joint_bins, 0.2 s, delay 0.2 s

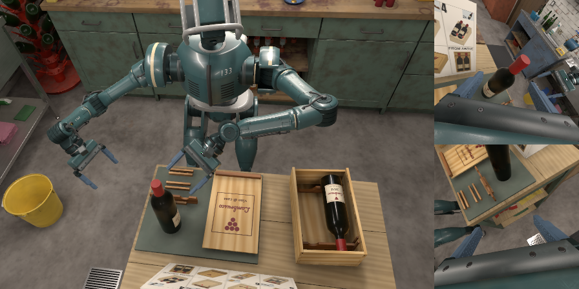R joints 35 58 -8 95 -87 100 -50, 465 -351 168, 19 54 -82, 94 -33 0, 110. L joints 106 34 -97 109 -116 36 68, 530 -35 285, 58 -65 -49, -58 -75 32, 96. Torso joints 330. Base. Camera 1056 194 1158, -60 -12 -79, -13 99 -5

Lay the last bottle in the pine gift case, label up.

128 128 128 128 128 128 128 255 110 133 123 117 113 86 110 255 128 128 128 128
